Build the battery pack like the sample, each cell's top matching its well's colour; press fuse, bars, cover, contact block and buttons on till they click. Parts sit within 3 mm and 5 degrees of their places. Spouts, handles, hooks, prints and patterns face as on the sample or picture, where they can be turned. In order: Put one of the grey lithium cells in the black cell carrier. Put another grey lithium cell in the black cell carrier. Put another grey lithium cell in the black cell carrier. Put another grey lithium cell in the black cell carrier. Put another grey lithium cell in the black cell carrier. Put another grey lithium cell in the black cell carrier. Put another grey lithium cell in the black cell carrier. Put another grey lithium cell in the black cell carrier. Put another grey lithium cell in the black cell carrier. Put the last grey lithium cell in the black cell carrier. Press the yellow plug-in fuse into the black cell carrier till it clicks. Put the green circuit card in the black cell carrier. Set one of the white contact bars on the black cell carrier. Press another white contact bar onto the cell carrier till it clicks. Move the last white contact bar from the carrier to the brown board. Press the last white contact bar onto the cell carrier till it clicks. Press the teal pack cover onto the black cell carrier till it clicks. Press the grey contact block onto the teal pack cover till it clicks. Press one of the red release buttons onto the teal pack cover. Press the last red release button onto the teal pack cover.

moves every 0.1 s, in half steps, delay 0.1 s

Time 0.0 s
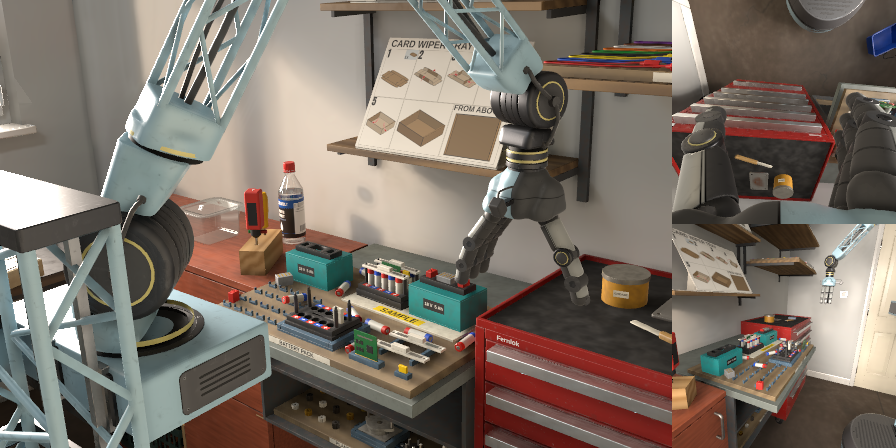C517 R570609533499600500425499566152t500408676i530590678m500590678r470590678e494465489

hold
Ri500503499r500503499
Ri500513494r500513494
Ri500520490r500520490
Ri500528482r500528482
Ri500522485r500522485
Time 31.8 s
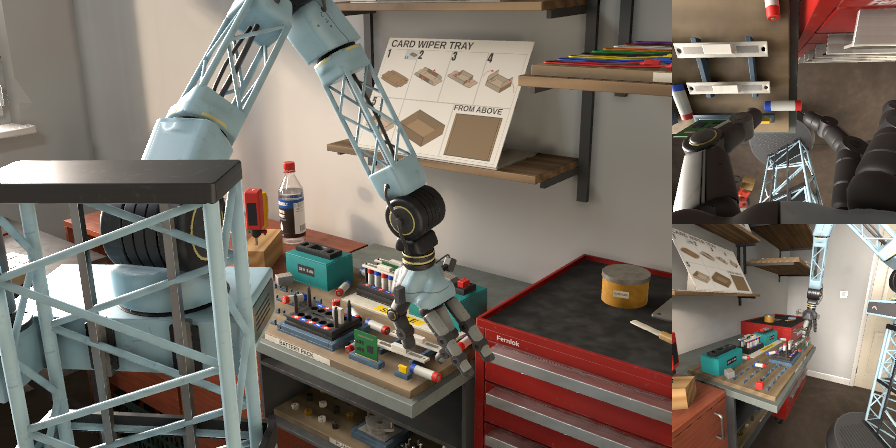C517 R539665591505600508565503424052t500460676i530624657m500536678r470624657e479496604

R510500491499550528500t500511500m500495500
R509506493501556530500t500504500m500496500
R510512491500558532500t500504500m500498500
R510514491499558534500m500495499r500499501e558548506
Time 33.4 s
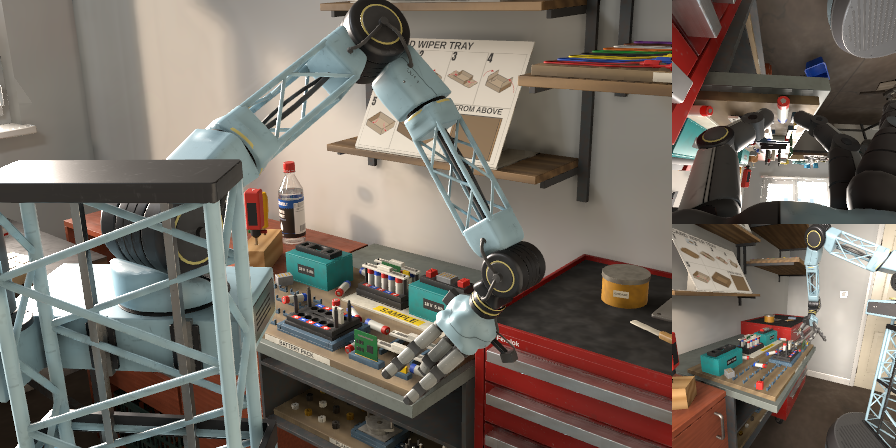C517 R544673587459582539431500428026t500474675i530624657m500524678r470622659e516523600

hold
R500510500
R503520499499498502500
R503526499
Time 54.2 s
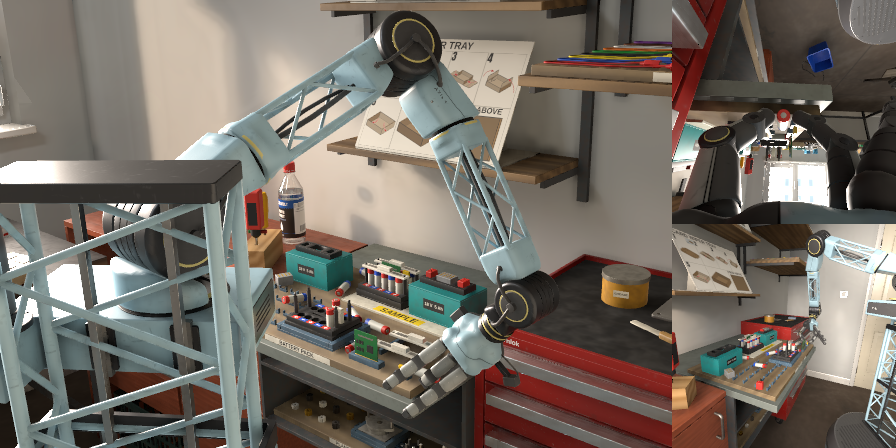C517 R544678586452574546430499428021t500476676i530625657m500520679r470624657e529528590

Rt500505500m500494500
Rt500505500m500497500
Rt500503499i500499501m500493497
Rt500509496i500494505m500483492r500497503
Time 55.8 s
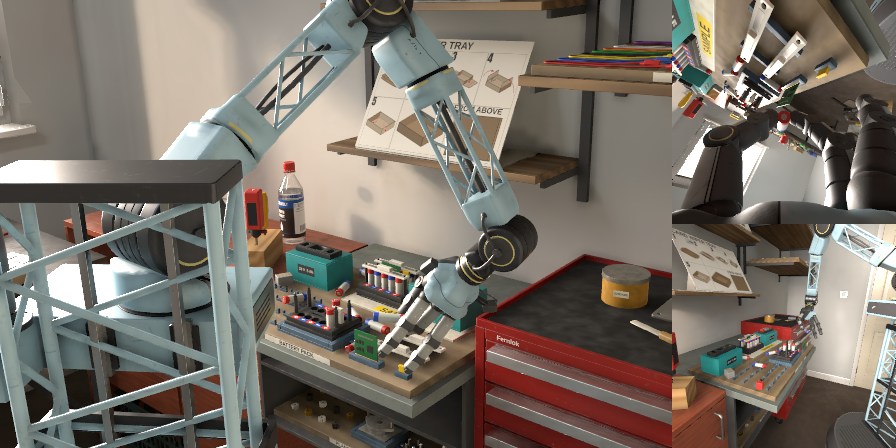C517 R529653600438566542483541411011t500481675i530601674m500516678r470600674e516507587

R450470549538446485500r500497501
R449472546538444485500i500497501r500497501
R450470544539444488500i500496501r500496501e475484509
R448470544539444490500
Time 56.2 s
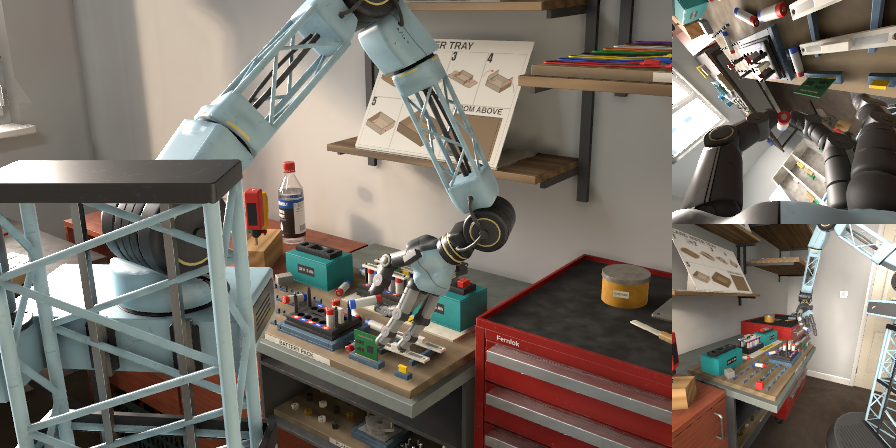C517 R518646610430563533524565428011t500481675i530597675m500516678r470597675e511501587

R449468542538444492500
R453464537538444496500
R463466533539444501500
R473468530538444502500
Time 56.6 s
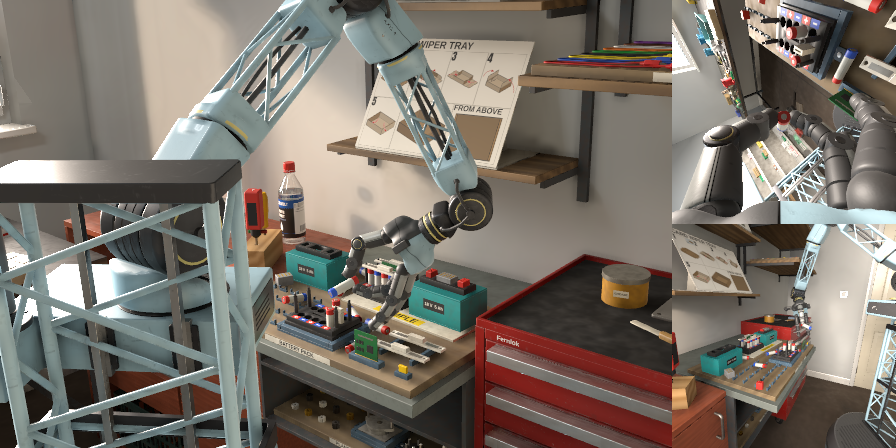C517 R507639618421559519550579465011t500481675i530594676m500516678r470595676e506498589

R478474528539444505500
R477478530542444508500
R479484530541446510500
R482486529540448512500
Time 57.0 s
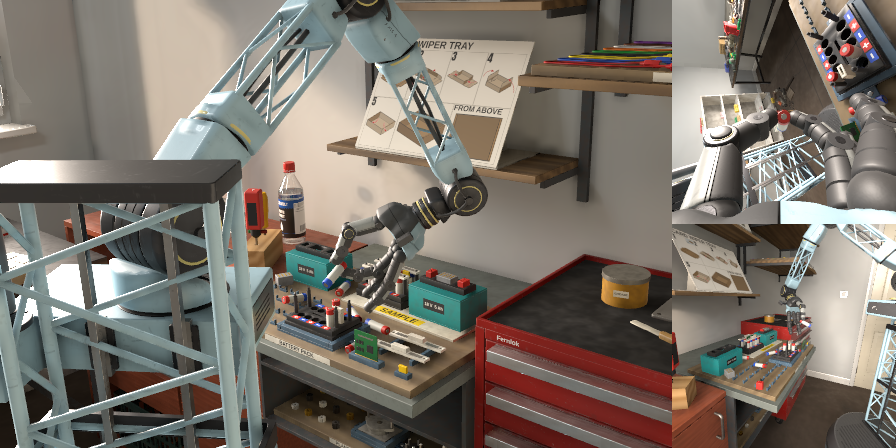C517 R502633624415552501552585513011t500481675i530594676m500516678r470595676e506500590

R481488527542448513500
R481494527542446513500
R480498528540446512500
R478502528540446512500e498528527
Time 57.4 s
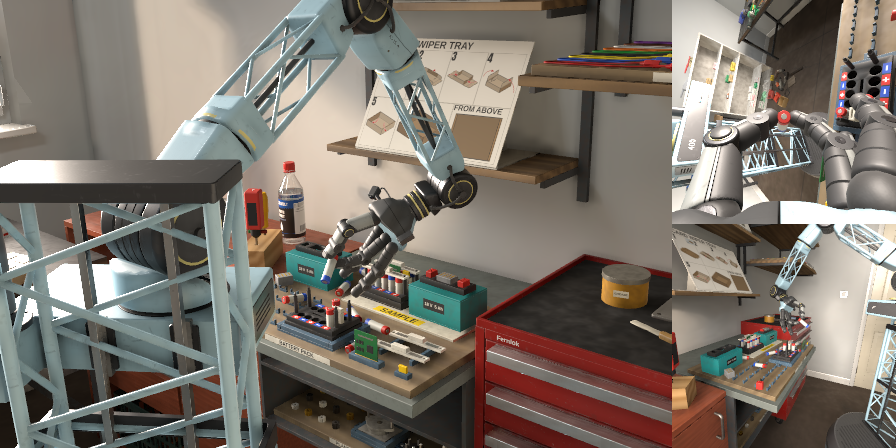C517 R498631629413546482530578556011t500481675i530594676m500516678r470595676e508505593

R477508525540446514500e495530528
R476514527540448514500e495530528
R477520525539448516500
R477524525540446514500
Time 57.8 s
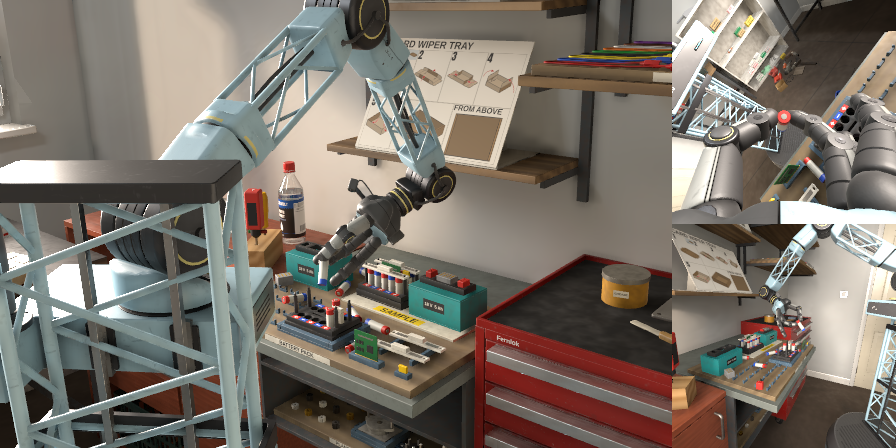C517 R493634634420546462495558582011t500481675i530594676m500516678r470595676e507511599

R477528525540446514500
R476530527540446514500
R479538526540446514500
R483544526539446511500
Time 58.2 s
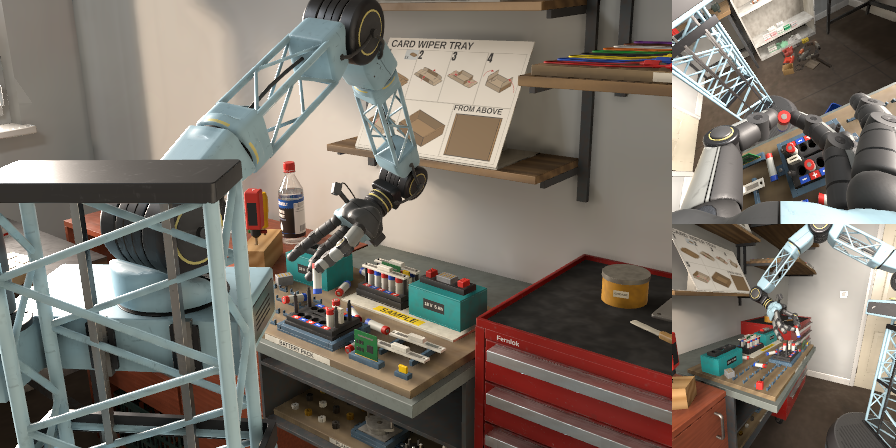C517 R488640639433551446455529584011t500481675i530594676m500516678r470595676e506517605

R488552525537448511500
R490556524533452509500
R494550519526462506500
R495538511520472504500
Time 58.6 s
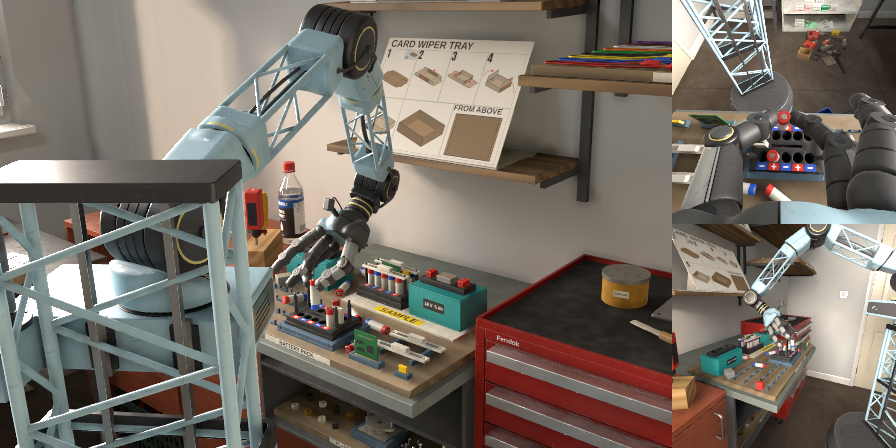C517 R486652644450561438425504566011t500481675i530594676m500516678r470595676e503523610

R498518506
R499504502504496500500
hold
hold
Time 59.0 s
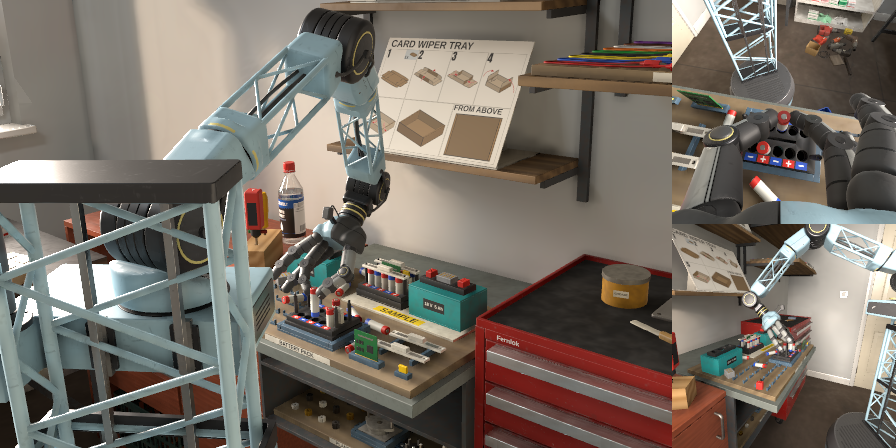C517 R486656645455564438419499558011t500481675i530594676m500516678r470595676e502525612

hold
R501502498
R501504498503498499500
R501506498
R500506500503498499500
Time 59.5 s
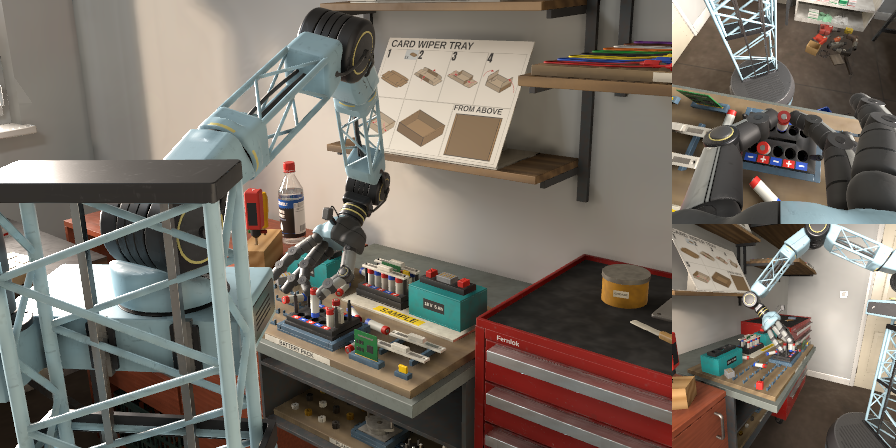C517 R486656645455565438419499558011t500481675i530594676m500516678r470595676e502525612

R500508500
R500508500
R500508500
R500510500
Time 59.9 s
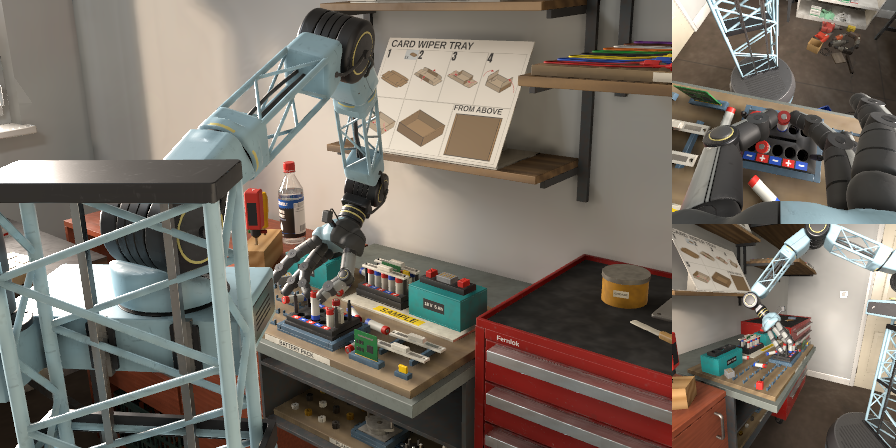C517 R486658645456566439418498557011t500481675i530594676m500516678r470595676e502525612

R501510498
R501510498
R500510500
R500510500
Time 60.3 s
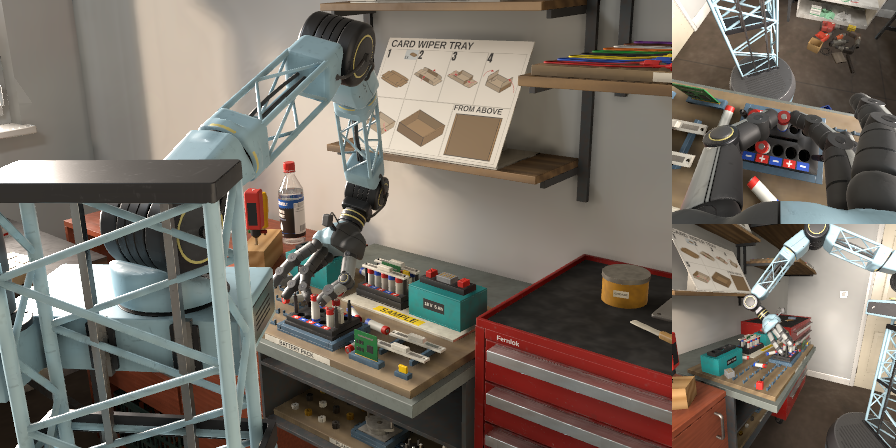C517 R486660645456566439418498557011t500481675i530594676m500516678r470595676e502527613

R500510500
R500508500
R500508500
R500510500
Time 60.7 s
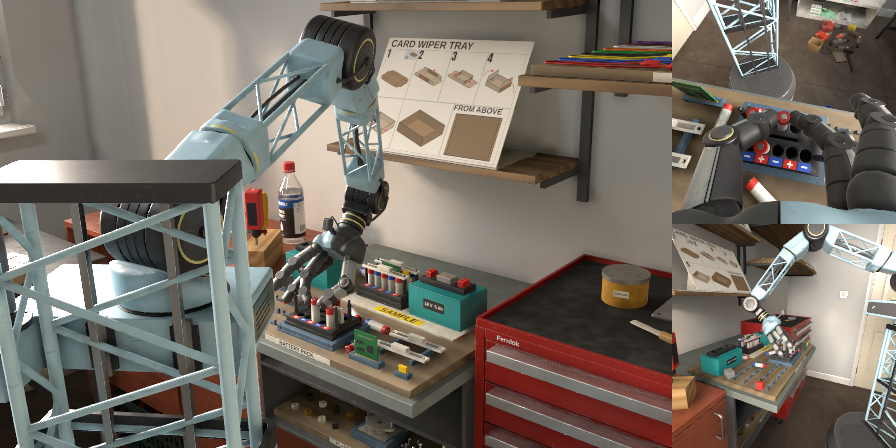C517 R486662645456566439418498557011t500481675i530594676m500516678r470595676e503528613

R500508500
hold
R500500500
hold
hold
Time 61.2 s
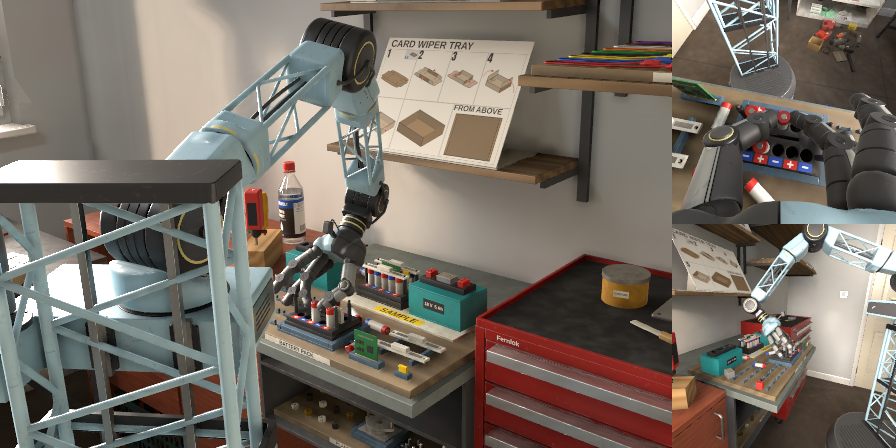C517 R486664645456566439418498557011t500481675i530594676m500516678r470595676e503529614

Rt500508497m500486495
Rt500501500m500499500
Rt500499500m500501500
hold
Rt500499499m500500499
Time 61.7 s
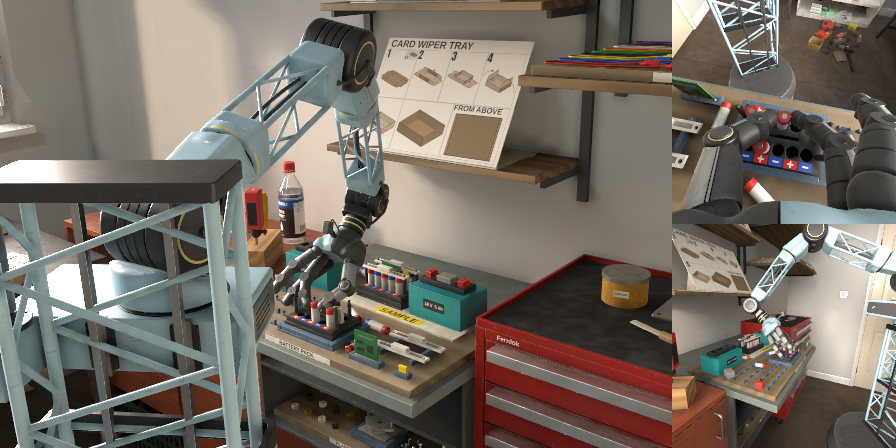C517 R486664645456566439418498557015t500480676i530594676m500518679r470595676e503529614

Rt500499499i500502499m500500499r500502499
Rt500496500m500503500
Rm500503499
Ri500503499m500503500r500503499
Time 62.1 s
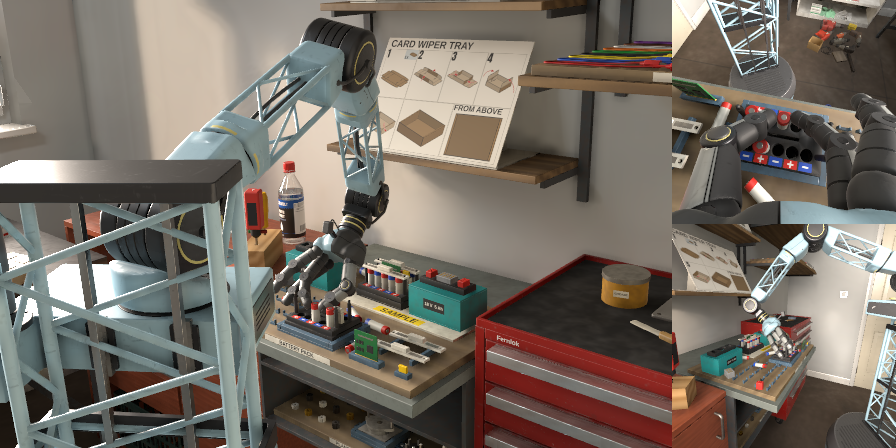C517 R486664645456566439418498557019t500477675i530595675m500520678r470596675e503529614

Rt500499500i500509496r500509496
R499484502t500499500r500508496
R498456504
R490440513506504496500t500498500i500510494m500502500r500510494
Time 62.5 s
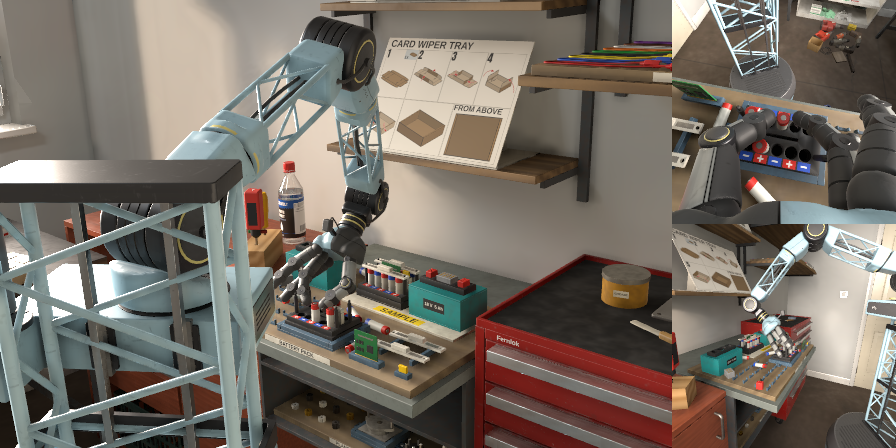C517 R486661645456566439418498557022t500476675i530603672m500522678r470603672e503529613

R481442527513508490500i500514491r500513492
R465462548522512483500i500515490r500516489
R449484572532518474500i500512491r500512491
R439508585539524468500i500508493r500508493
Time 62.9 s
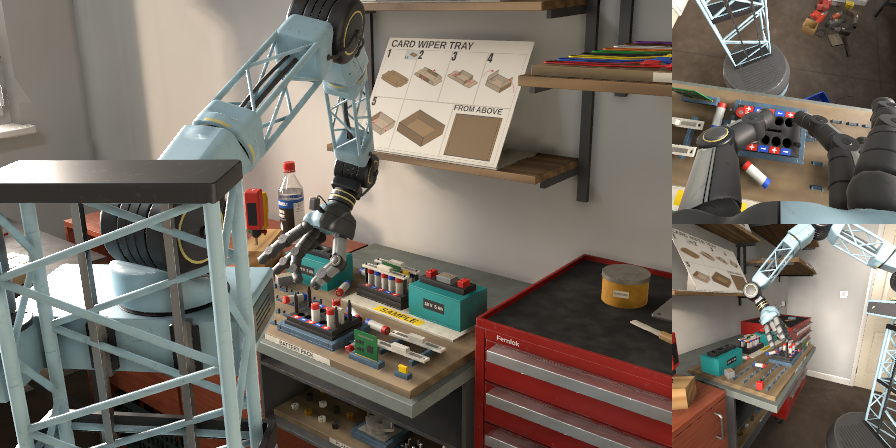C517 R480652654459577451422499563025t500474675i530618663m500523678r470618663e498516609

R441528588542526465500r500505496
R452548586544524466500i500503497
R463562580543522468500
R475562567540520471500
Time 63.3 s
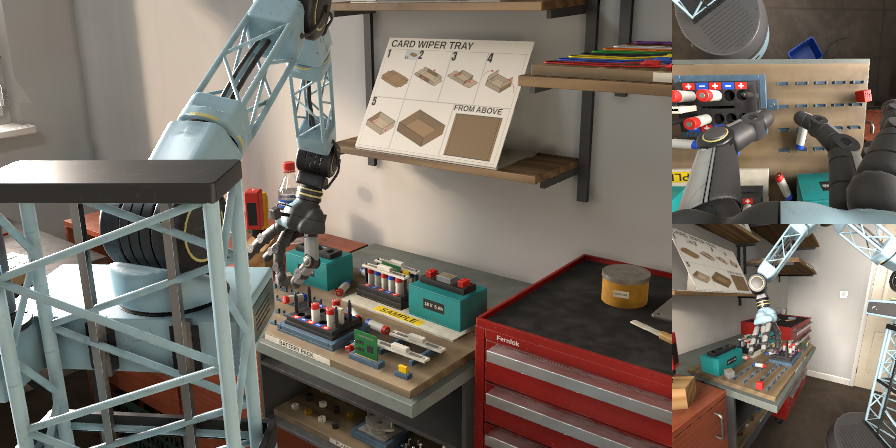C517 R469660673474595482434496575026t500474675i530624657m500524678r470625657e485505609

R484552550531516476500
R489534532521510485500i500501500
hold
R501506503503502497500
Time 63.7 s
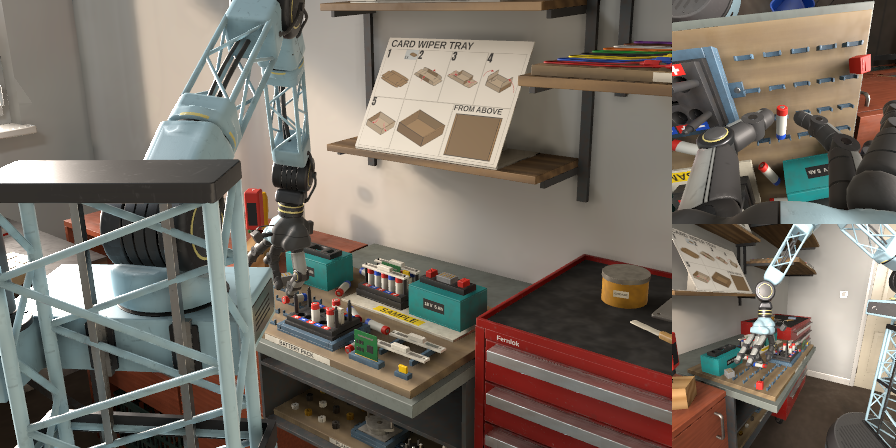C517 R466669683487599503441490580026t500474675i530625656m500524678r470624657e473505614

hold
hold
hold
hold
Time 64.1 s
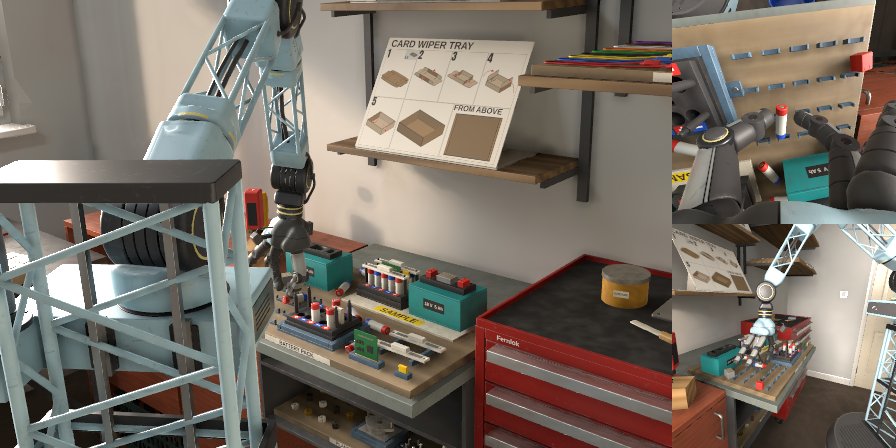C517 R466669683488599503441490580026t500474675i530625657m500524678r470624657e472505614

R499510497
R499522497500498500500
R498528499
R499524502t500501500m500498500
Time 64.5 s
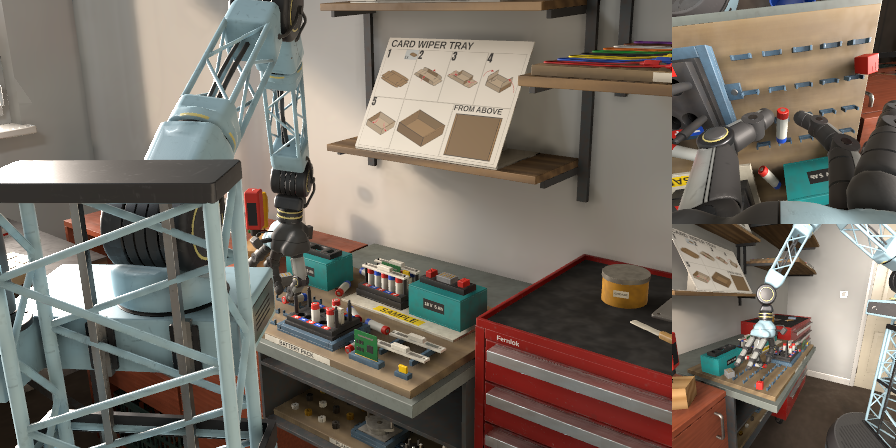C517 R466672682488599503441490580026t500474675i530625657m500524678r470624657e472507615

R500516500t500504500m500495500
R501508498
Rm500495500
Rt500504501m500495500
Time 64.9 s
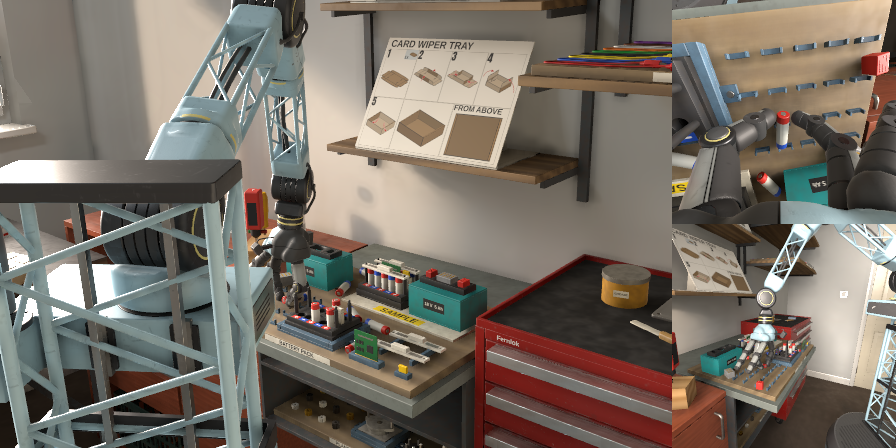C517 R466675682488599503441490580019t500477675i530625657m500520678r470624657e473509617

Rm500495500
Rt500501500m500499500
Rt500505498i500498501m500491496r500499501
Rt500511495i500495504m500481492r500495504
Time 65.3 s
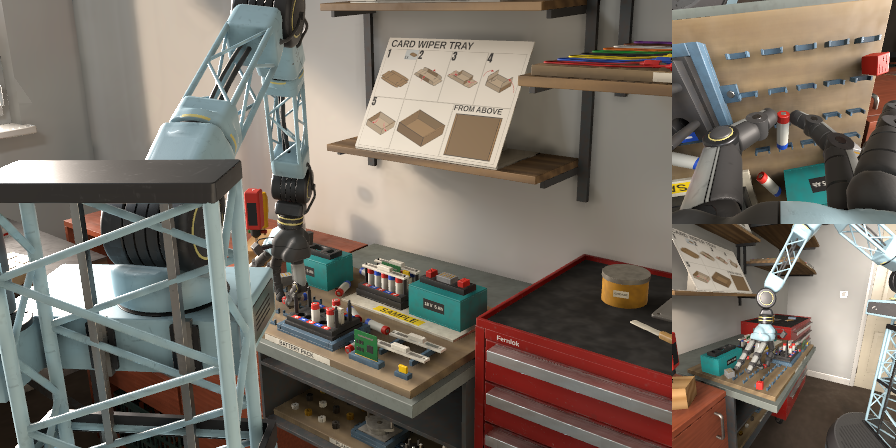C517 R466675682488599503441490580015t500479676i530625657m500518679r470624657e473509617

R500496500t500516493i500493506m500474488r500491507
R500468500i500492506r500492507
R502438496496496498500t500516493i500492506r500492506
R505420487486486497500i500492506r500492506
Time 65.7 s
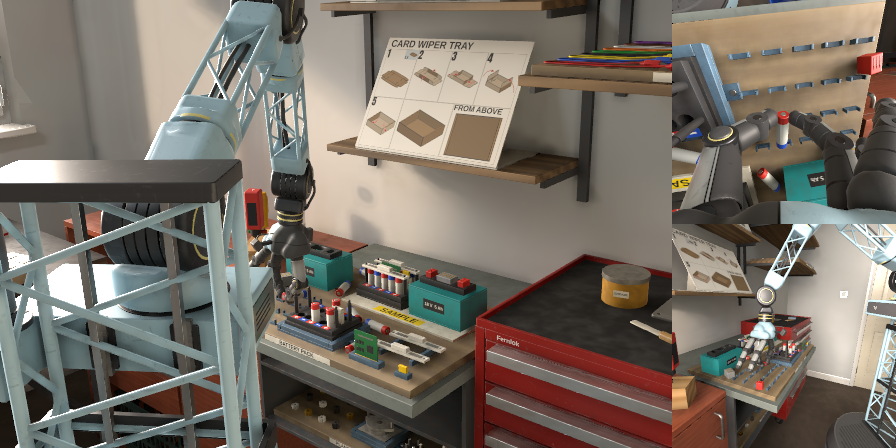C517 R466671682488599503440490580012t500480675i530617664m500515677r470617664e473508616

R509422478476476495500i500492505r500492505e471468486
R513436473464464494500i500492505r500492505e467490502
R516450466456458491500i500492505r500492505
R519460464453454489500i500492505r500492505
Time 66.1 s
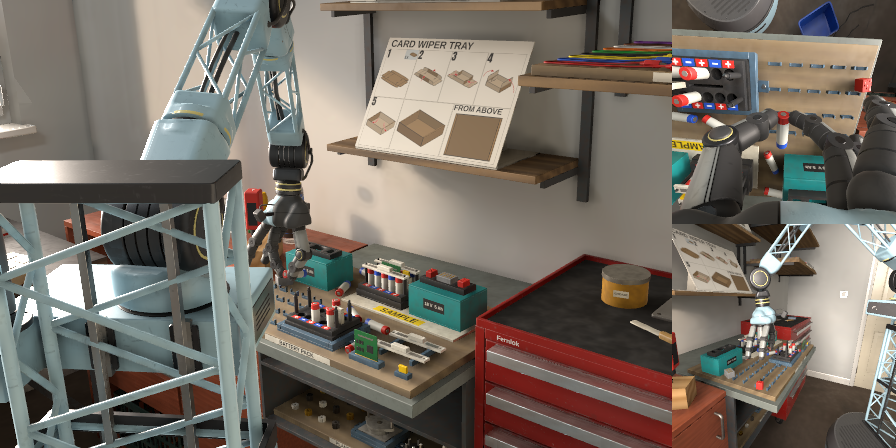C517 R469656677493598482425507566011t500480675i530607670m500515678r470607670e468501612

R518466462453452489500i500492505
R517472459451452489500
R518476460451454489500
R516478461451454489500
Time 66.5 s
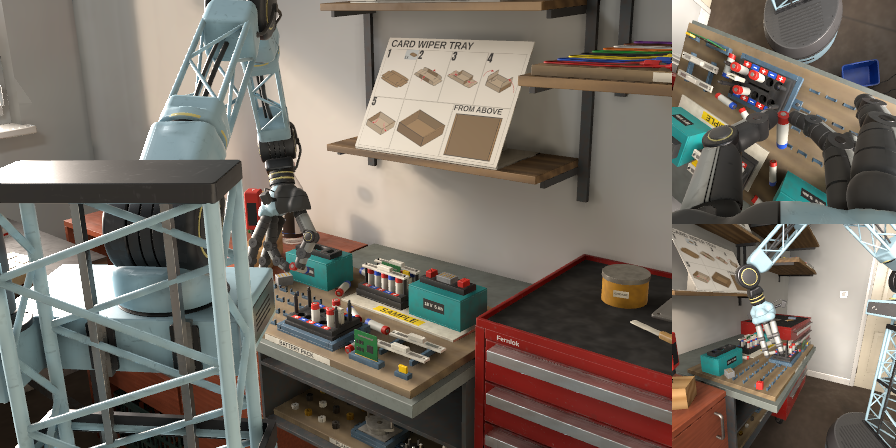C517 R473648668512586451409530530011t500480675i530599675m500515678r470600674e461506618

R516480461451452489500
R515484458451452489500
R514490460451452489500
R511496463453452489500
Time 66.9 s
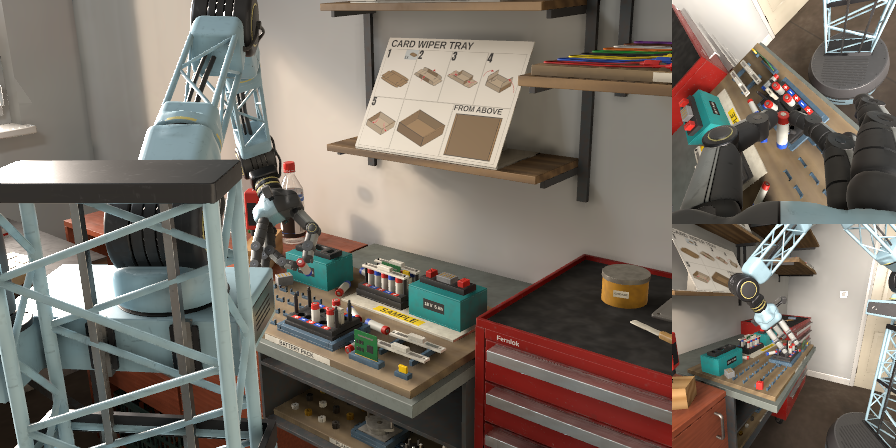C517 R477644659538564434409539486011t500480675i530598675m500515678r470600675e452514624

R509504467453452489500
R506514470453452489500
R503526476453450489500
R496536483452450491500
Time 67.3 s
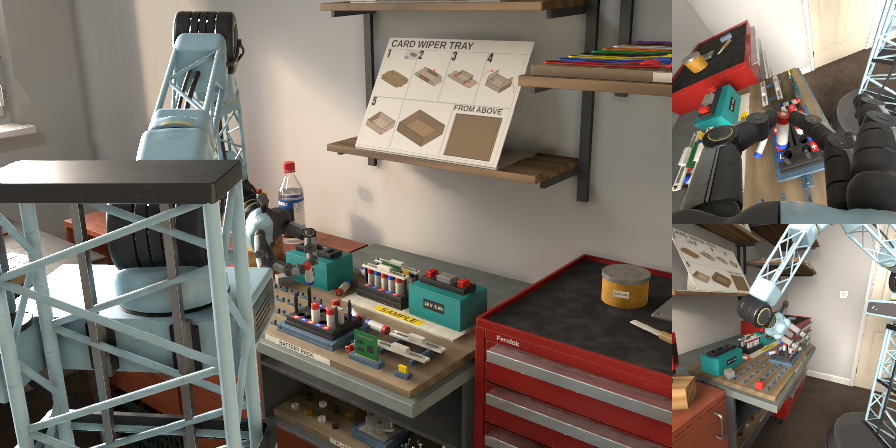C517 R480644652565538435424533443011t500480675i530598675m500515678r470600675e442523629

R489544489454452492500
R481546494457454493500
R476544497463458496500
R474536500470466499500
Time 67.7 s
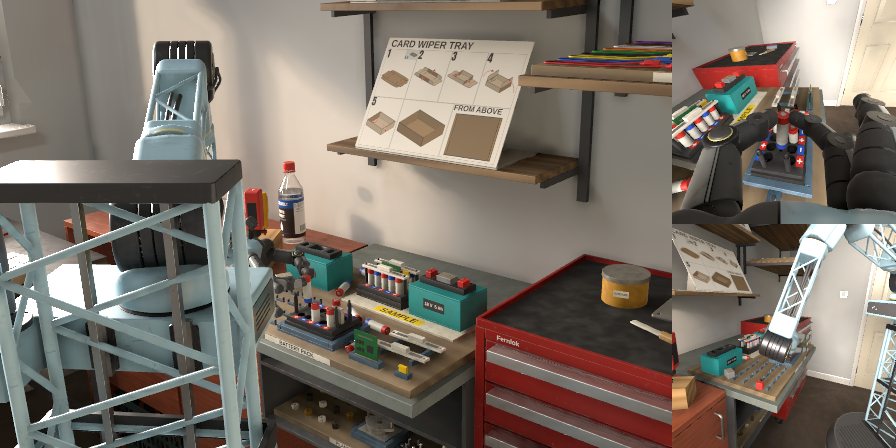C517 R478652651587516452451512414011t500480675i530598675m500515678r470600675e429536634

R480526501478476500500
R488512502487486499500
R496504498
hold
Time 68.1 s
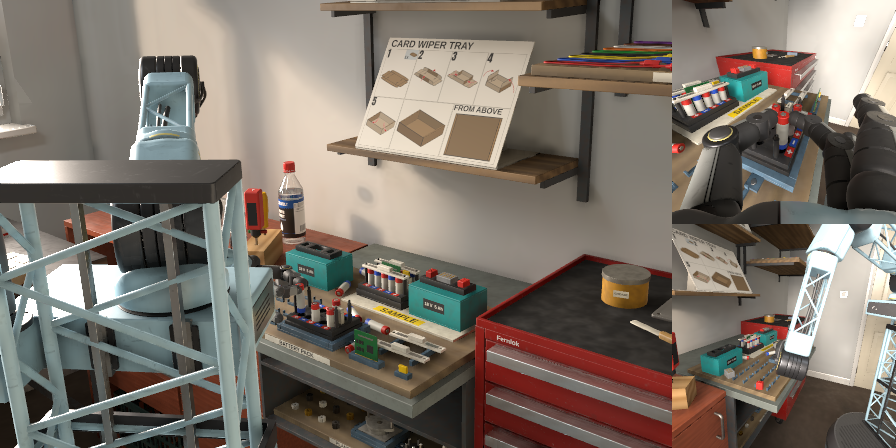C517 R474657652593509465464500407011t500480675i530598675m500515678r470600675e421542635

hold
hold
R500500500502500501500
R502502501
R504504502501502503500
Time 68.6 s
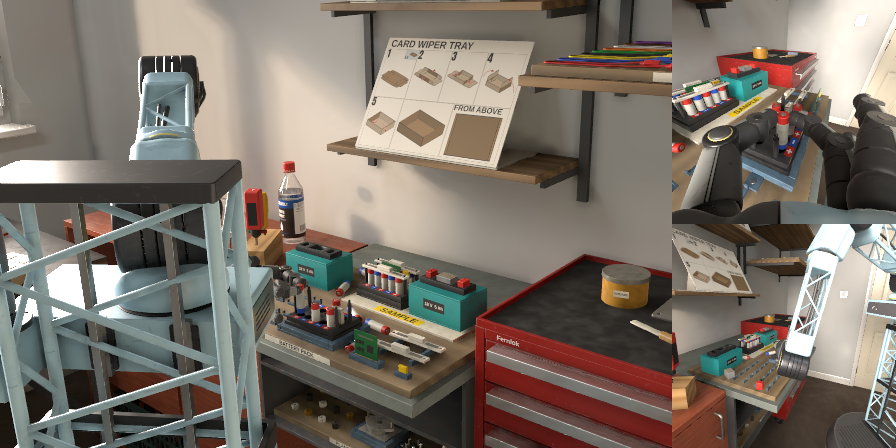C517 R474657651593509465464501407011t500480675i530598675m500515678r470600675e421542635

R504506502501502503500
R501506503501500503500
R500508500
R500510500
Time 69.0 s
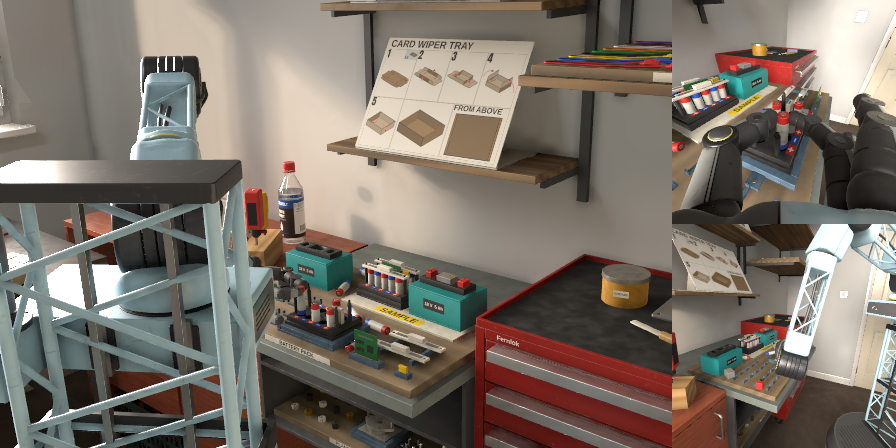C517 R475658652593511464464501407011t500480675i530598675m500515678r470600675e422543635

R502512501
R502510501
R500510500
R500510500
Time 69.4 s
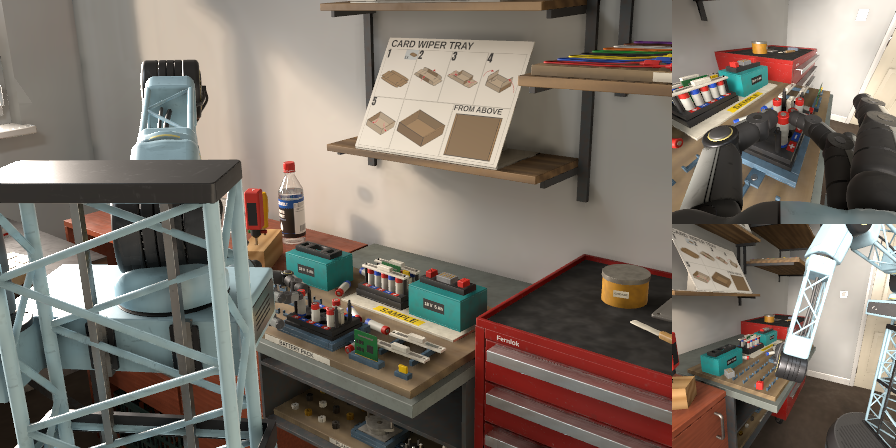C517 R475660652593511464464501407011t500480675i530598675m500515678r470600675e422545635

R500510500
R500510500
R500510500
R500510500
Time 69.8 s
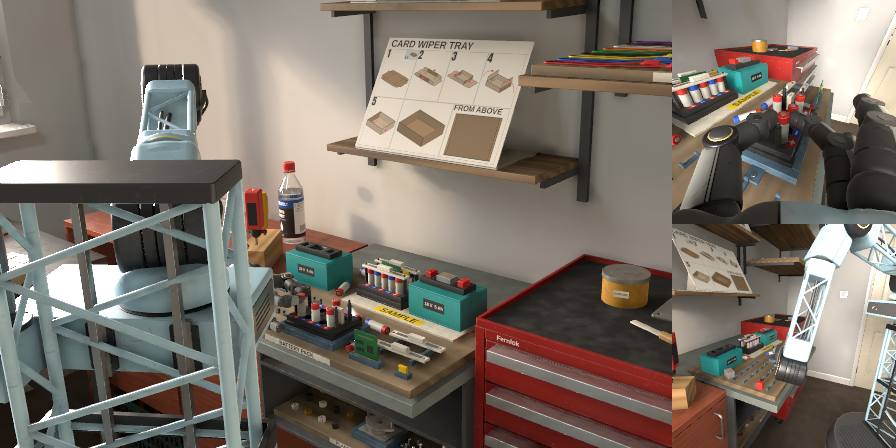C517 R475663652593511464464501407011t500481675i530598675m500515678r470600675e422547636

R500510500
R501508498
hold
R500500500
